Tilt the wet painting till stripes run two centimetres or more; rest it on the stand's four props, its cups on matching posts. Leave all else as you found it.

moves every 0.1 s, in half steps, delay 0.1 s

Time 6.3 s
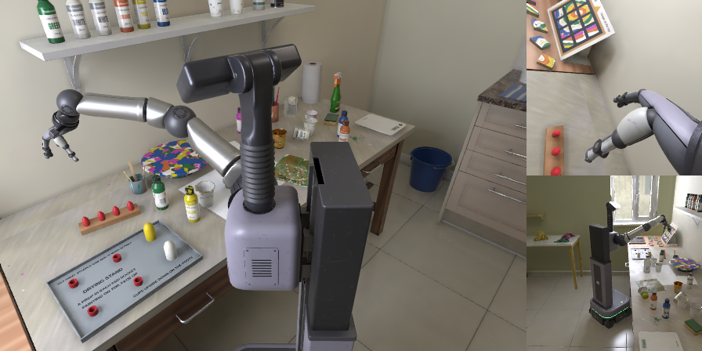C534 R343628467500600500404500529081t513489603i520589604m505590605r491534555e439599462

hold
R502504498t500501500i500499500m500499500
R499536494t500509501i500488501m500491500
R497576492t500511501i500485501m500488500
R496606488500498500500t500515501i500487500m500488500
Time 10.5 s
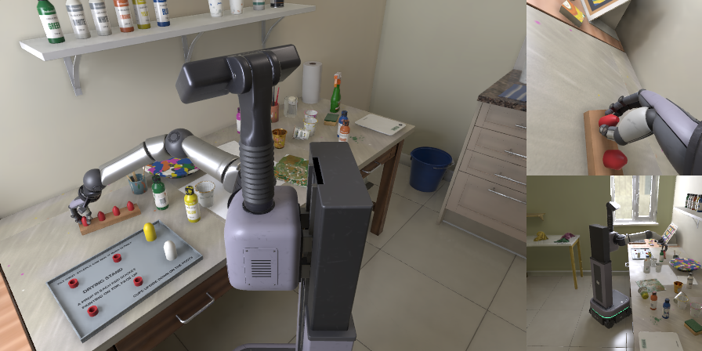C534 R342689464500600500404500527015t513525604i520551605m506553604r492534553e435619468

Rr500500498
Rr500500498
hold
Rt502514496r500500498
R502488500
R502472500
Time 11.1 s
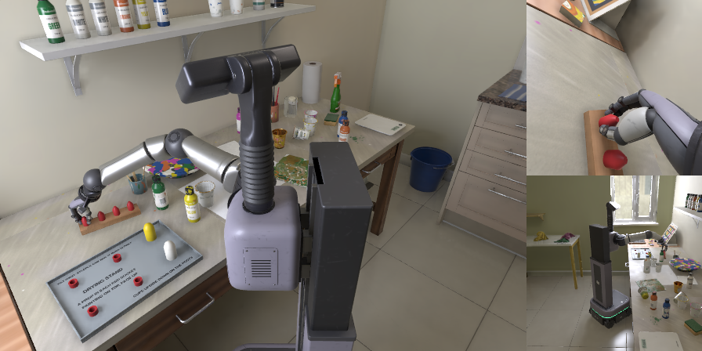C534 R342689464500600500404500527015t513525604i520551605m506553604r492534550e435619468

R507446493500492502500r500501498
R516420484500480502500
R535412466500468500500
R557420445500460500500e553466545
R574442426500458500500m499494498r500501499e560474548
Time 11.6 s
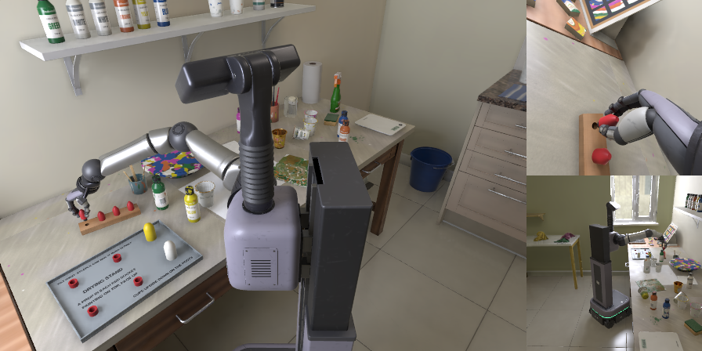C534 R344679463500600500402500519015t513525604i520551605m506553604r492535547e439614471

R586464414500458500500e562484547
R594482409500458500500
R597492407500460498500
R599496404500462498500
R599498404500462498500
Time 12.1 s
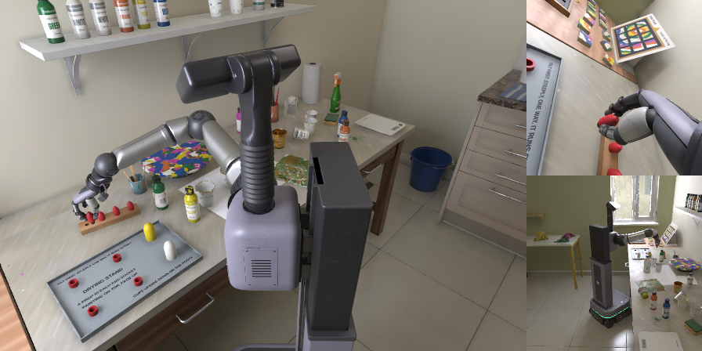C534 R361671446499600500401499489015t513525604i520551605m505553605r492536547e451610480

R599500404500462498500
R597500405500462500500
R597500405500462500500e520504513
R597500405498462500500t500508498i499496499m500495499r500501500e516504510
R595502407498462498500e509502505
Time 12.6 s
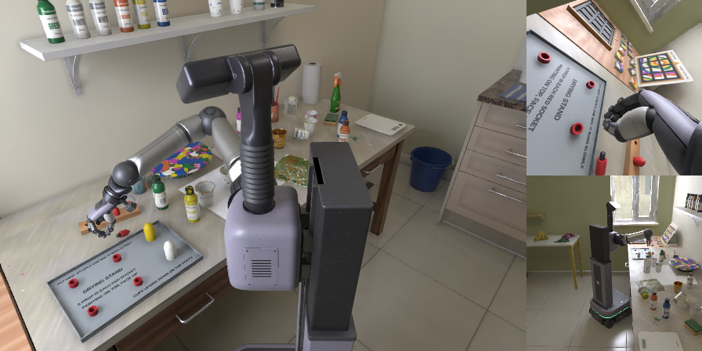C534 R381671427499600501407500463000t514536601i519545603m505548603r492536547e457609484

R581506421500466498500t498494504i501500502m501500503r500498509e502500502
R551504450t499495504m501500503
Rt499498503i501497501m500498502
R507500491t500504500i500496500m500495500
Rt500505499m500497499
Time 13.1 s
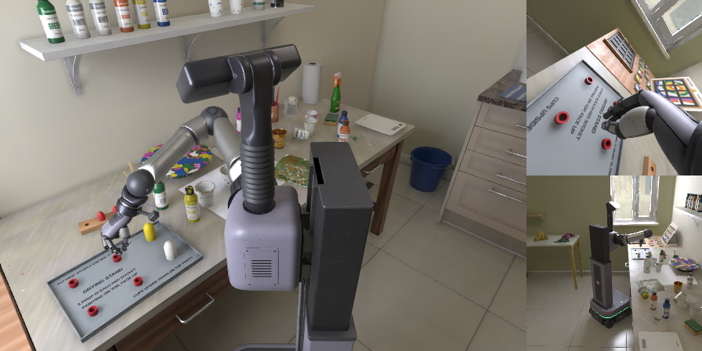C534 R396672413500600500417500445001t513532605i520545606m506546606r492534555e458609484

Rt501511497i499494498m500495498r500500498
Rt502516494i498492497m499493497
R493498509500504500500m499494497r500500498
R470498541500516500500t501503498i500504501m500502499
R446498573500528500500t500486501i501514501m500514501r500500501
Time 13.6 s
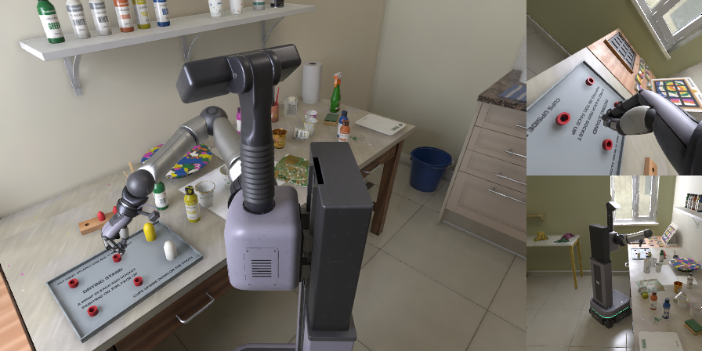C534 R396672413500600500417500445000t513538604i520542605m505542605r492534553e458609484

R429498595500536500500t500477501i501522501m500517501r500500502
R425496604500540500500i500518500m500518501r500500502
R423496607500542500500i499511499m500511500
R423496605502542500500
R423496605502542502500e490508498
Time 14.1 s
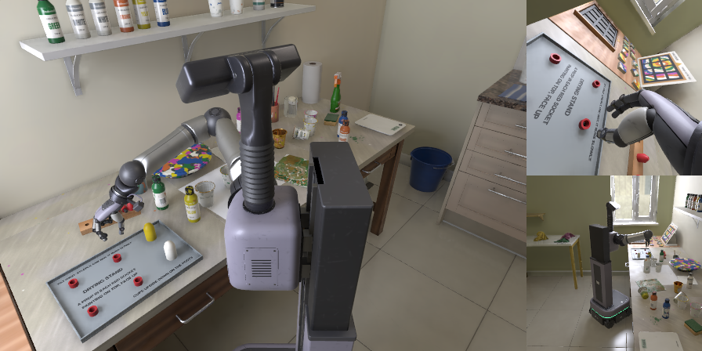C534 R382671431500600500406500466034t513517605i521563606m505562606r492534555e460611486

R423496605502542502500e483504492
R423498607500542502500e476504489
R423500607500542500500e469498482
R423504605500542500500e460500478
R426514598500544500500e458504474
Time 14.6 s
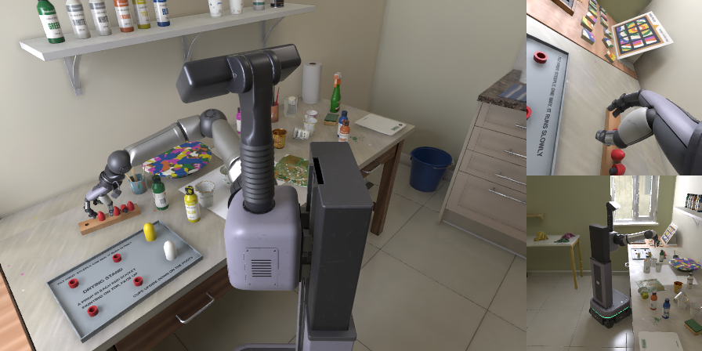C534 R366671453500600500400500496037t513515605i520564606m505564606r492534555e457611484

R436532586502544502500e451510471
R451544566502542502500e455514472
R472534541502528502500
R487518518
hold
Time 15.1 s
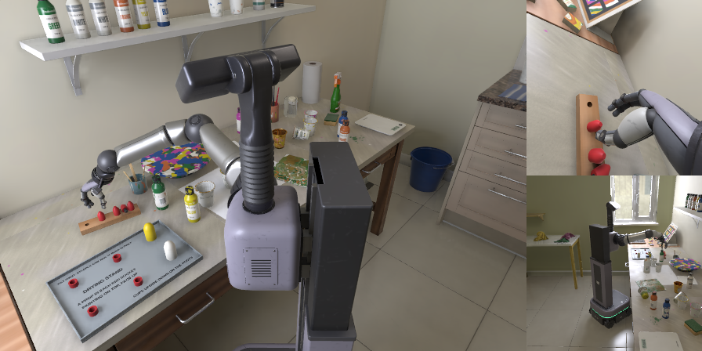C534 R353677470500600500403501525037t513515605i520564606m505564606r492534555e447613479

hold
hold
R501522496i500499500m500499500
R499544496
R499562496
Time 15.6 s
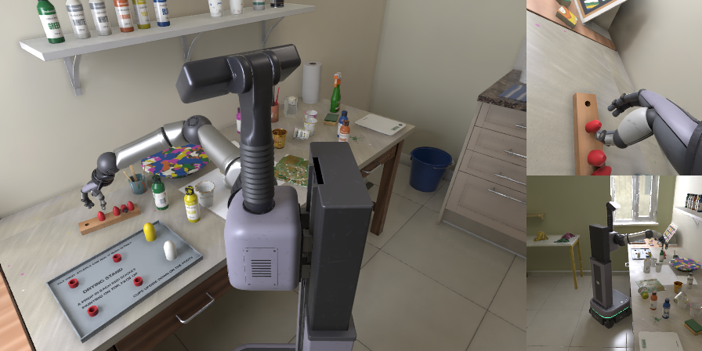C534 R353680471500600500404500527037t513515605i520564606m505564606r492534555e447613478

R500558498t500501500
R502540500
hold
R502504498
Rt500505500i500495500m500495500
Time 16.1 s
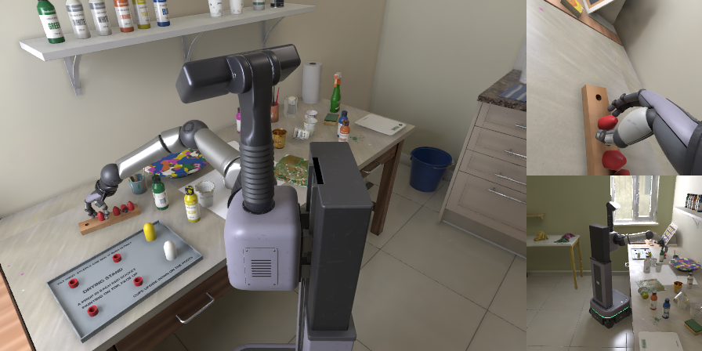C534 R353689471500600500404500527036t513515605i520564606m505563606r492534555e444617477

Rt500506500i500494500m500494500
Rt500506500i500493500m500494500
Rt500505500i500493500m500494500
Rt500505500i500493500m500494500
Rt500505500i500493500m500494500
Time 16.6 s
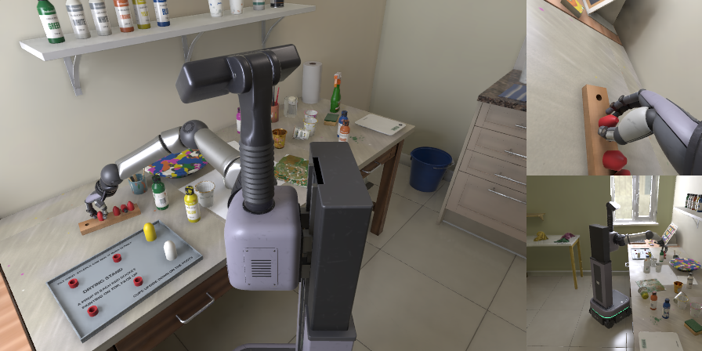C534 R353689471500600500404500527020t513523605i520555606m505555606r492534555e444617477

Rt500501499i500493499m500499499
Rt500503499i500497499m500498499
Rt500510497i499497498m500495498r500500499
Rt501515496i499496498m500494498r500500497
hold
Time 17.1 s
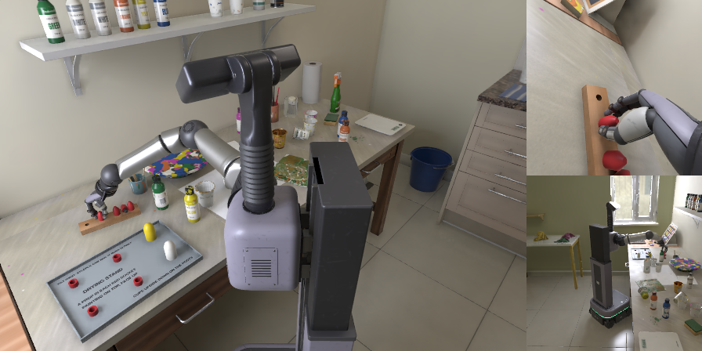C534 R353689471500600500404500527016t513523605i520550605m505553605r492534555e444617477

Ri499494499m500494498
Rr500500498
Rt501512497m499493497r500500498
hold
Rr500500498
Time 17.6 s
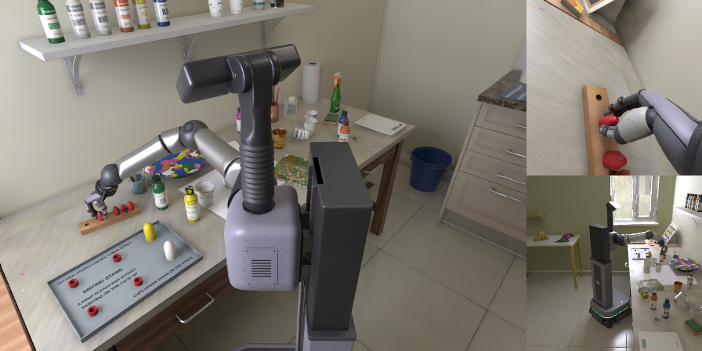C534 R353689471500600500404500527015t513524605i521550606m505553606r492534551e444617477

hold
R502488498
R502470498r500501498
R508446489500492500500
R522424470500478500500e538478523
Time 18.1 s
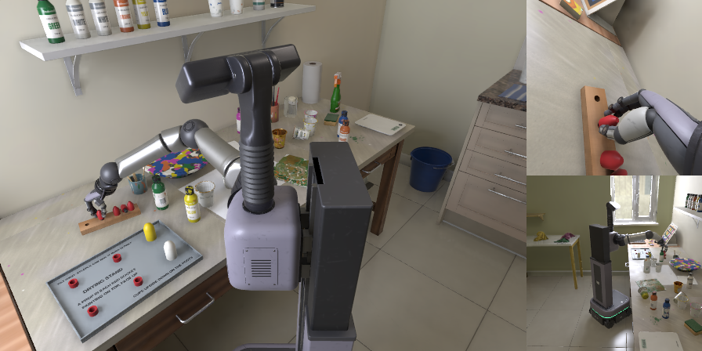C534 R353687471500600500404500527015t513524605i521550606m505553605r492534548e444616477

R542420445500466500500e551478531
R563434420500458500500r500501499e558484536
R578458401500458500500t501513496i498494497
R585478392500458500500t502515496i498493497m500493497r500501499
R588492388500460500500t502516495m500492497
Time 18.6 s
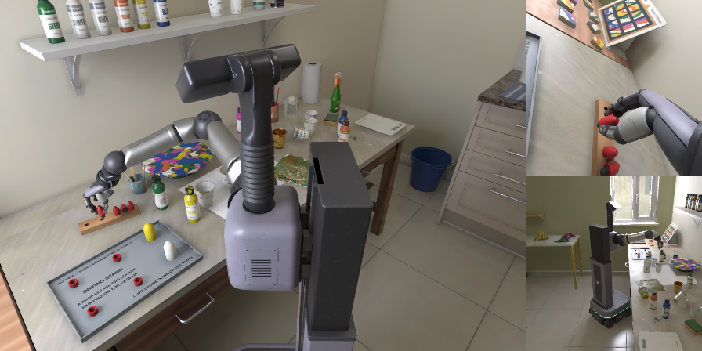C534 R363674458500600500400500502015t513524605i520550605m505553605r492536547e454612483

R588498386500460498500t502517495
R588500386500462498500
R588500386500462498500m500491497
R588500388500462500500e511502504
R588500388500462500500e502500500
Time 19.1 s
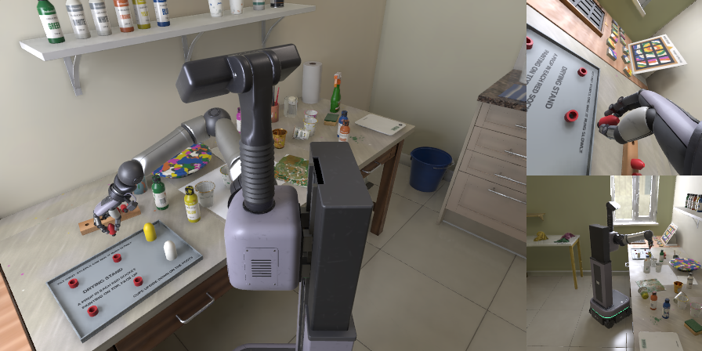C534 R381674434500600500403500474014t513525605i520550605m505553606r492536547e460611486

R586500388500460500500
R586504388500460498500
R583520393500458498500
R574544402498456498500
R558548425498462498500
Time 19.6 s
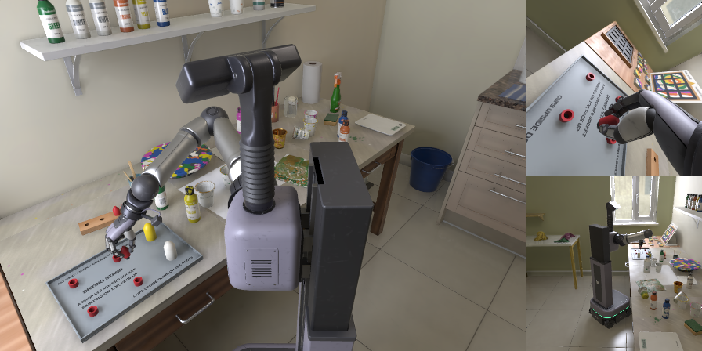C534 R399675412500600501415500448014t513525605i520550605m505553606r492536547e458609485

R534536455t500514496m500492497
R515516480500490500500t500511497i499494498m500493497
hold
hold
Ri499495498
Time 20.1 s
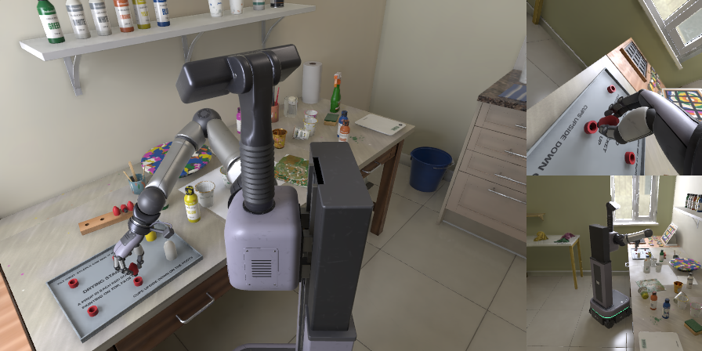C534 R405681404500600500423500437015t513524605i520550605m505553606r492536547e453609482

hold
hold
R498500500
hold
hold
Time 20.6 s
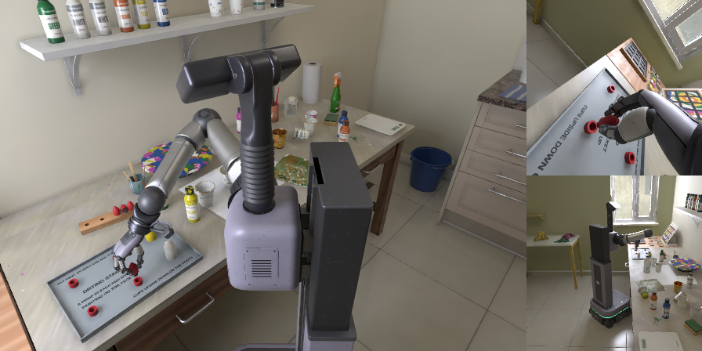C534 R404681404500600500423500437015t513524605i520550605m505553606r492536547e453610482

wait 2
R500502498
R502506498
R502510498
R502512498
R502514498
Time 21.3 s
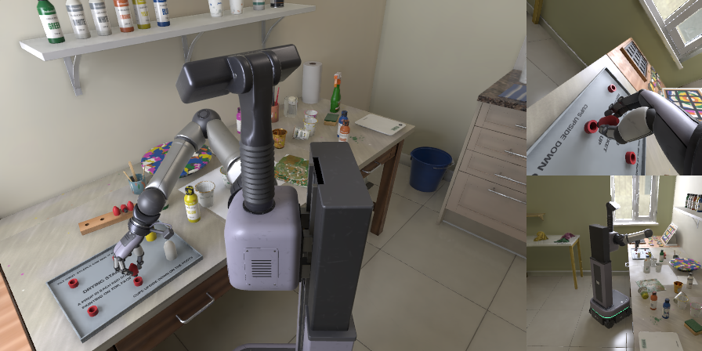C534 R404682404500600500423500437015t513524605i520550605m505553606r492536547e453610482

R502514498
R502514498
R502514498
R502514498
R502514500
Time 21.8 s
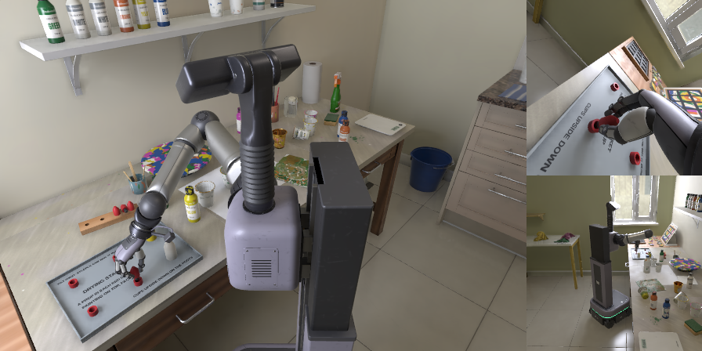C534 R405685404500600500423500437015t513524605i520550605m505553606r492536547e452611481

R502514500
R502514498
R502514498t500513496
R500518498t500515495i498494498m500493497
R500520500t501517495m500492497
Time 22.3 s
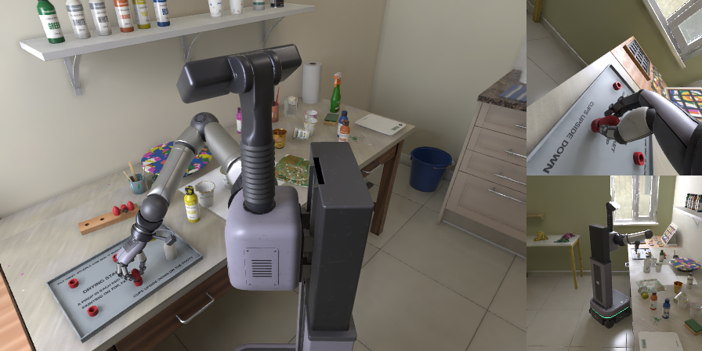C534 R405687404499600500423500437014t513524605i520550605m505553605r492536547e451613481

R500522500i498493498
R500522500i499493498
R500522500
R500524500
R498498500
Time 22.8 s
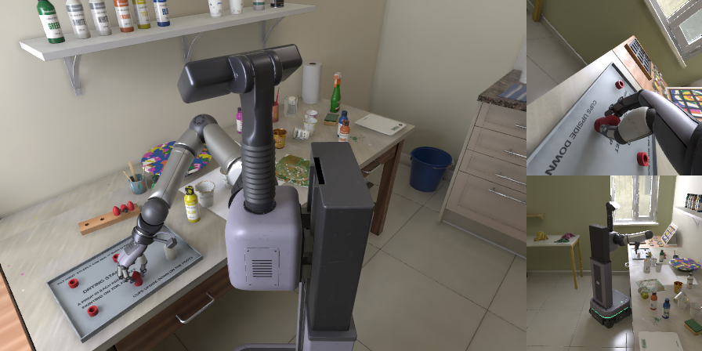C534 R405690404499600500423499437014t513525604i520549605m505553605r492536547e450614481

R498492500
hold
Rt499516495m500490496
hold
hold
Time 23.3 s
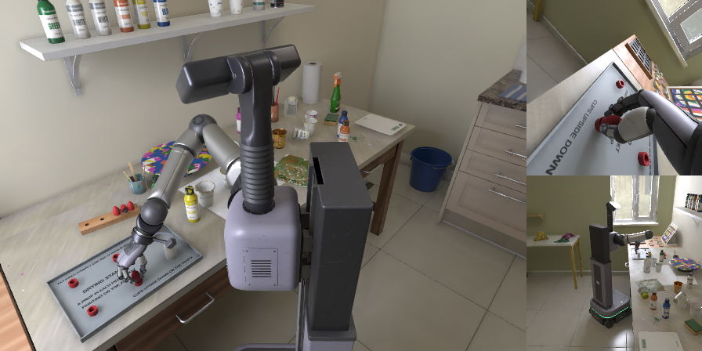C534 R405690404500600500422500437013t514525605i520549605m505553606r492536547e450614481

R502494498t499508498i499497499m500495498
Rt501500500i500501500m499500500
R502492500t500499500i500502500m500501500
R502486500t500498500i500503500m500503500
R502468500t500497500i500504500m500504500
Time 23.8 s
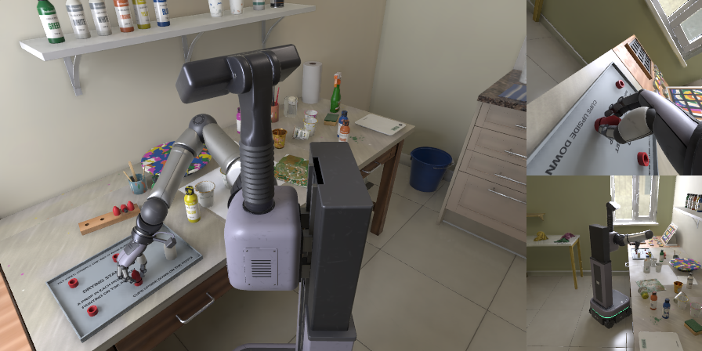C534 R405690404500600500423500437016t514524605i520550605m504555606r492536547e450614481

R500446500500502500500t500493500i500509500m500507499r500499502
R495426507500512500500t499492499i500510500m500507499r500498505
R490418518500524500500t499499499i500504500m501501499r500498506
R479426537500536500500t499496500i500505500m501503500r500499505
R470442555500542500500r500500504
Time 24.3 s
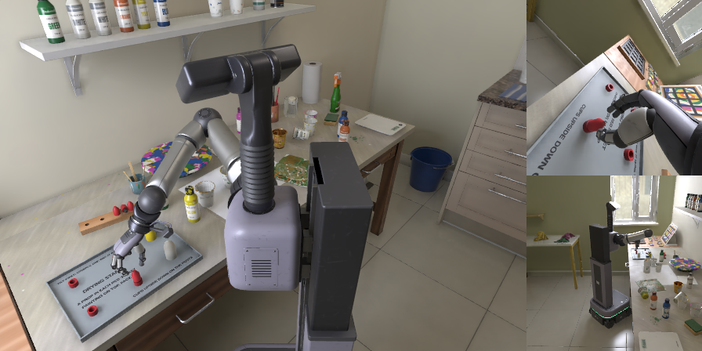C534 R404679406500600500419500441032t513517604i520561605m505562605r492534551e455609482

R458460573500546500500t500497500
R452474586500548500500t500499500r500500502
R446486597500548500500
R442494602500548500500
R441498606502546500500e518522515
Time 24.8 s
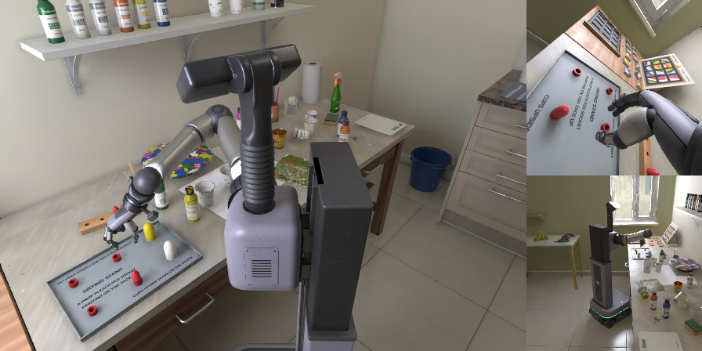C534 R396670421500600500405500470037t513514605i520564605m506564605r492534555e463609486

R441498606502548500500
R441498606502548500500
R441498606500548500500
R441500606500546500500
R441500606500546500500
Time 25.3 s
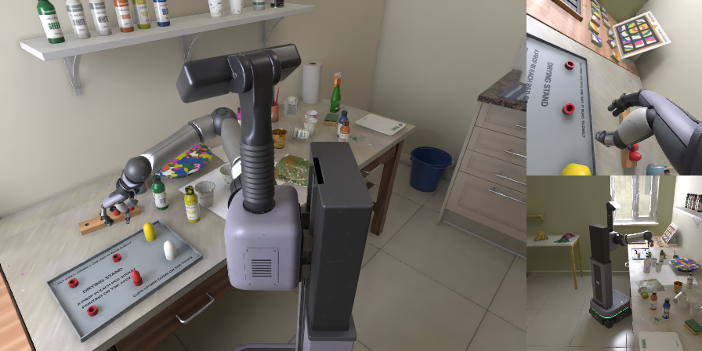C534 R383670443500600500400500504037t513514605i520564605m506564605r492534555e465612488

R441500604502546502500
R443502604502548502500
R444506599502548502500
R447514593502548500500e463500481
R455530579502546500500
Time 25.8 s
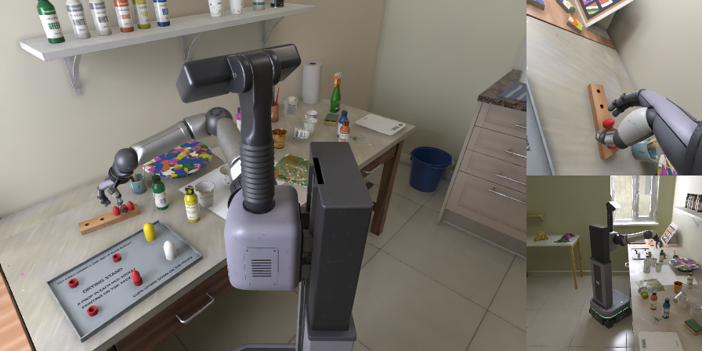C534 R371671465500600500407500537037t513514605i520564605m506564605r492534555e461611486

R465544564500544500500
R478538540500532502500
hold
hold
hold
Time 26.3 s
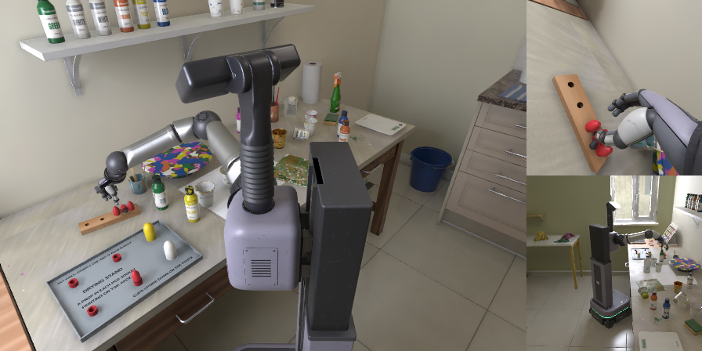C534 R364678478500600499420500561037t513514605i520564605m506564605r492534555e453612482

hold
hold
hold
R502496498
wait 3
R502516500t500502500m500499500
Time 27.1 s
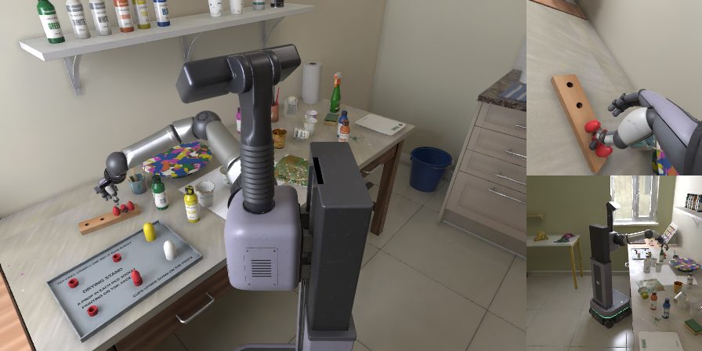C534 R364677478500600500421500561037t513514605i520564605m506564605r492534555e453612482

R500534500t500501500i500499500
R500546500
R500546498
R500542500
R502538498
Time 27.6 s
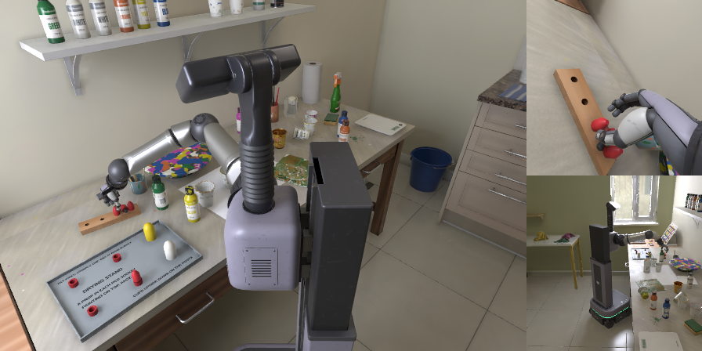C534 R363685478500600500421500561035t513515605i520563605m505563605r492534555e452613482

R502526498
hold
hold
Rt500504500i500496500m500496500
Rt500505500i500495500m500495500
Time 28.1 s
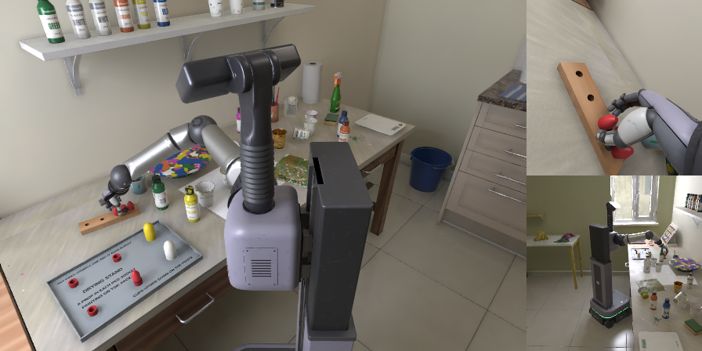C534 R364689478500600500421500561035t513515605i520563605m505563605r492534555e450615481

Rt500505500i500495500m500495500
Rt500505500i500495500m500495500
Rt500504500i500495500m500495500
Rt500505500i500495500m500495500
Rt500505500i500495500m500495500
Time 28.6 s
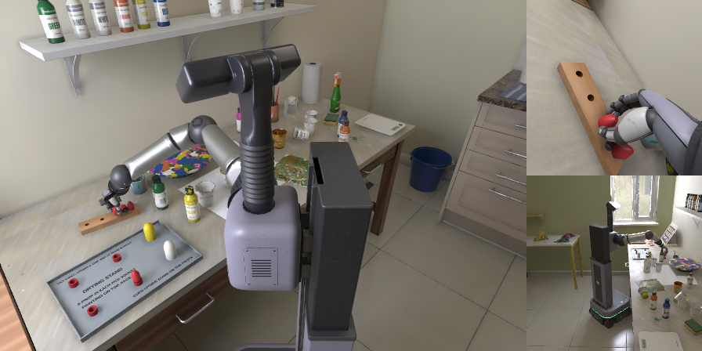C534 R364689478500600500421500561020t513522605i520555605m505555605r492534555e450615481

Rt499500500i500495500m500499500
Rt500503499i500499500m500498499
Rt501510497i499497499m500495498r500500499
Rt502516495i499495498m499493497r500500497
Rt501512497i499495498m499494498
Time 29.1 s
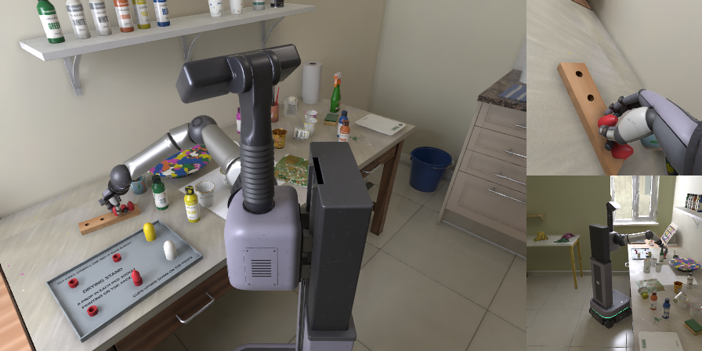C534 R364689478500600500421500561016t513524604i520552606m506553606r492534555e450615481

hold
Rr500500498
Rr500500498
hold
Rr500500498
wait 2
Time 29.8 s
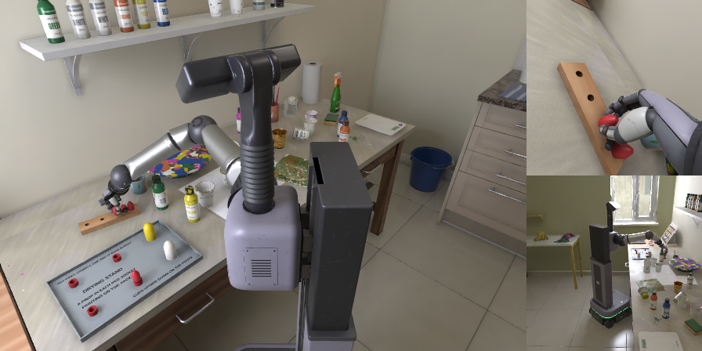C534 R364689478500600500421500561015t513525604i520552605m505553606r492534550e450615481

R500482500r500501498
R501462496
R508436483500490500500
R514422461500480500500e533482515
R525428434500472500500r500501499
R533444408500468500500
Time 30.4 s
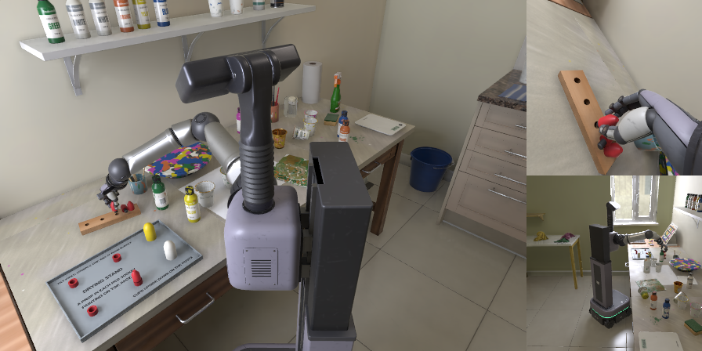C534 R364681476500600500418500557015t513525604i520552605m505553606r492535548e453612482

R538466389502466500500
R541480381502468500500
R543492378500470500500t501512496i499494498m500493497
R543498378500470498500t500511497i499495498m500494497e491490491
R543504378500470498500
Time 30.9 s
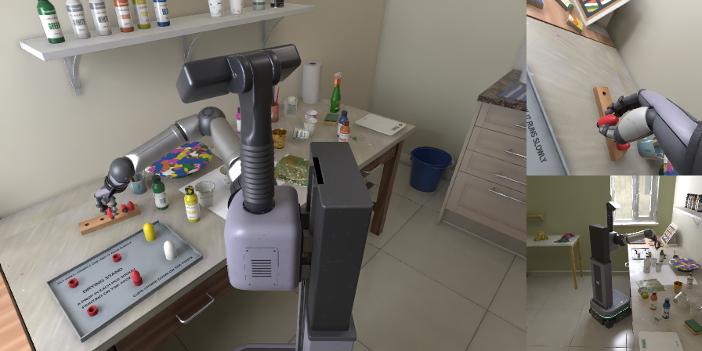C534 R372673454499600501407499537015t513525604i520552605m505553606r492536547e456608483

R543512380500470498500
R538532389498468500500
R534548404498468500500
R523542436498476500500
R513524466500486500500
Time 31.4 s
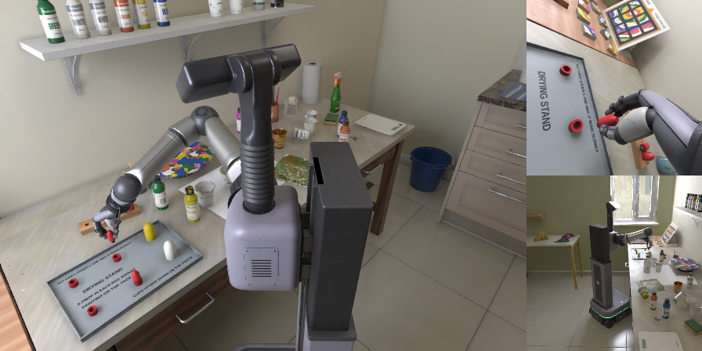C534 R380678431500600500401500516015t512525604i520552605m505553605r492536547e451607479

hold
hold
hold
R500500498
R500504500
R500508500
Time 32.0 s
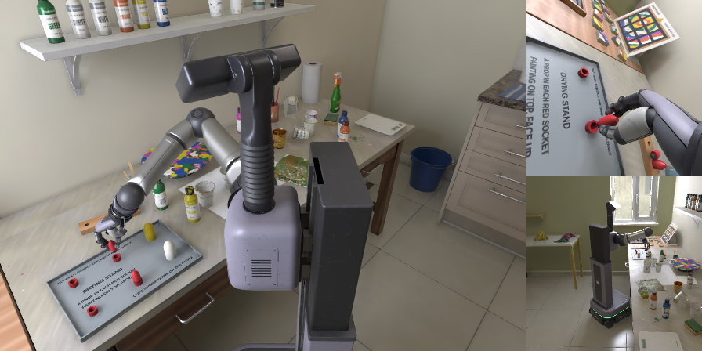C534 R381681427500600500400500510015t512525604i520552605m505553605r492536547e450607478

R500512500
R500512500
R500514498
R500514498
R500514498
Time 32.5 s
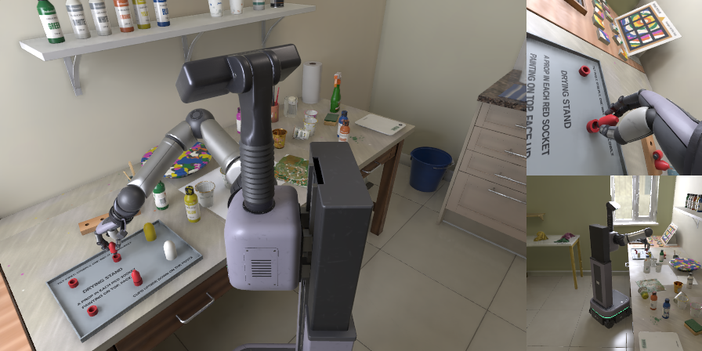C534 R381683427500600500400500510015t512525604i520552605m505553605r492536547e449608478

R500514500
R500514500
R500514500
R500514498
R502514498
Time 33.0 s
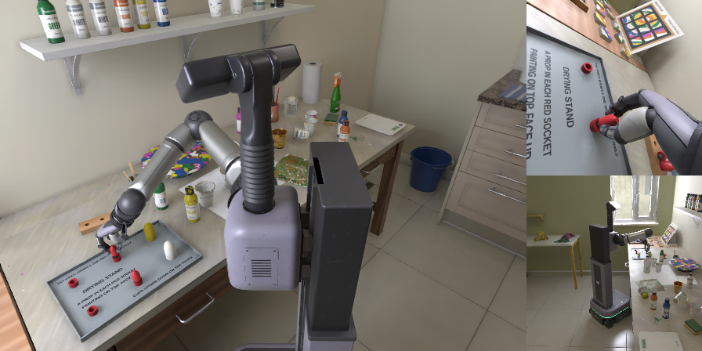C534 R381687427500600500400500510015t512525604i520552605m505553605r492536547e448610478

R502516498t501512497
R502518500t501514496i499494498
R500520500t501515495m500493498
R500520500t501516495i499493498
R500520498
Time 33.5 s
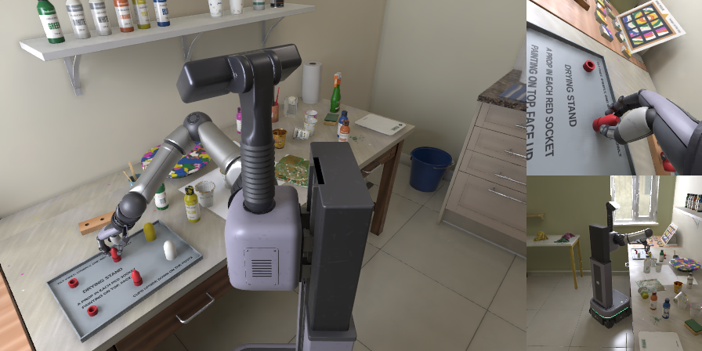C534 R381689427499600500400499510015t512525604i520551605m505553605r492536547e447611477

R500520498
R500524500
R500526500
R500522500
R498500498500500500500
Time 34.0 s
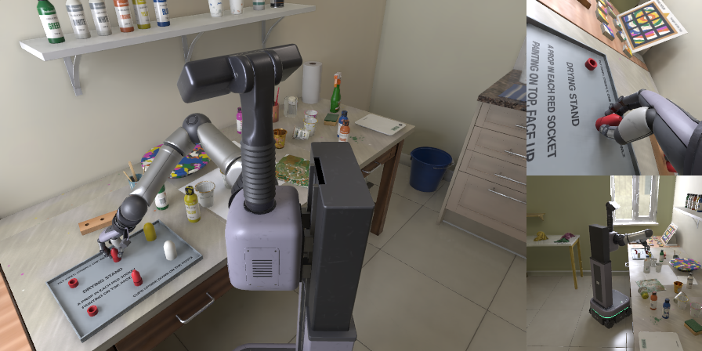C534 R381691427499600500400499510014t512525604i520550604m505553605r492536547e446612477

R500498500
R500498500
hold
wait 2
R502498498500500498500t501513496i499495498
R502496498t500505499i499498500m500497499
